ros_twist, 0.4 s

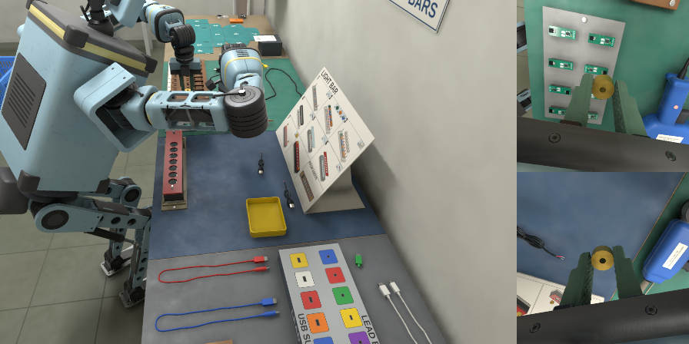R 419 -280 133, 0 0 -100, -5 100 0, 23. L 422 18 102, 0 0 -100, 82 -57 0, 23. Base. Camera -215 -1069 770, 52 54 -66, 75 -66 4

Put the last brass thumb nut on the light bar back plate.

right_twist: {linear: {x: -0.074, y: -0.007, z: -0.065}, angular: {x: 0.00, y: 0.01, z: 1.18}}
right_gripper: {position: 0.017}
left_twist: {linear: {x: -0.029, y: -0.084, z: 0.003}, angular: {x: 0.00, y: 0.00, z: 0.00}}
left_gripper: {position: 0.017}
cmd_vel: {linear: {x: 0.000, y: 0.000}, angular: {z: 0.000}}
